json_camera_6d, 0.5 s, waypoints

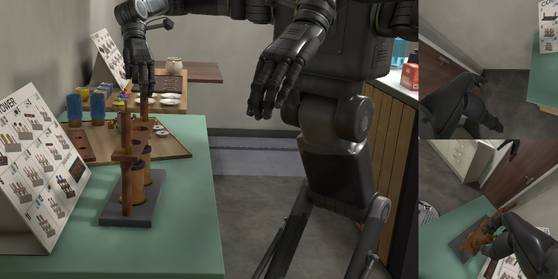R -173 -130 1233, -4 95 31, 34 30 -89, 28, tips 15 25 125, 24 68 125, 6 68 126, -10 40 66, -22 39 59. L 112 -59 774, -5 95 31, 69 -20 70, 96, tips 15 12 123, 21 -106 124, 4 -106 125, -13 -107 122, -28 -104 102. Base. Camera 528, 4 -95 -31
{"right": {"position": [-0.173, -0.130, 1.233], "rotation": [0.941, -0.065, 0.332, 0.336, 0.305, -0.891], "gripper": 0.028, "thumb": [0.015, 0.025, 0.125], "index": [0.024, 0.068, 0.125], "middle": [0.006, 0.068, 0.126], "ring": [-0.010, 0.040, 0.066], "little": [-0.022, 0.039, 0.059]}, "left": {"position": [0.112, -0.059, 0.774], "rotation": [-0.723, -0.248, 0.645, 0.689, -0.198, 0.697], "gripper": 0.096, "thumb": [0.015, 0.012, 0.123], "index": [0.021, -0.106, 0.124], "middle": [0.004, -0.106, 0.125], "ring": [-0.013, -0.107, 0.122], "little": [-0.028, -0.104, 0.102]}, "base": [0.000, 0.000, 0.000]}

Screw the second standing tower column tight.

{"right": {"position": [-0.174, -0.130, 1.236], "rotation": [0.942, -0.065, 0.329, 0.333, 0.306, -0.892], "gripper": 0.012, "thumb": [0.015, 0.032, 0.125], "index": [0.024, 0.059, 0.125], "middle": [0.006, 0.060, 0.126], "ring": [-0.010, 0.040, 0.067], "little": [-0.021, 0.039, 0.059]}, "left": {"position": [0.112, -0.058, 0.774], "rotation": [-0.723, -0.248, 0.645, 0.690, -0.199, 0.696], "gripper": 0.096, "thumb": [0.015, 0.012, 0.123], "index": [0.021, -0.106, 0.124], "middle": [0.004, -0.106, 0.125], "ring": [-0.013, -0.107, 0.122], "little": [-0.028, -0.104, 0.102]}, "base": [0.000, 0.000, 0.000]}
